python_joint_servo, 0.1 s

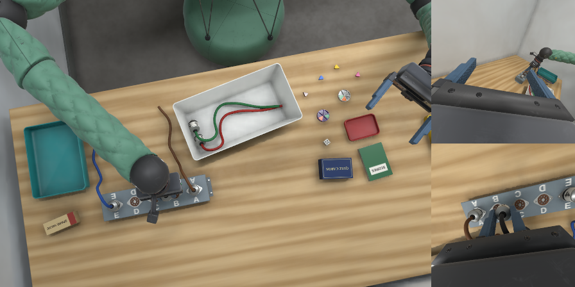R joints 118 68 -119 99 -90 73 39, 804 -540 99, 26 -4 -97, -15 -99 0, 30. L joints 57 27 -29 111 -110 51 1, 826 14 344, 51 -86 -7, -86 -51 3, 110. Torso joints 499. Camera 821 -398 1105, -11 4 -99, 34 94 0
right.servo_j([2.058, 1.186, -2.079, 1.732, -1.577, 1.278, 0.677])
right.gripper.move(0.030)
left.servo_j([0.987, 0.469, -0.515, 1.938, -1.920, 0.899, 0.012])
left.gripper.move(0.110)
torso.move(0.499)

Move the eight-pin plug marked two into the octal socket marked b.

right.servo_j([2.046, 1.171, -2.073, 1.745, -1.582, 1.272, 0.706])
right.gripper.move(0.020)
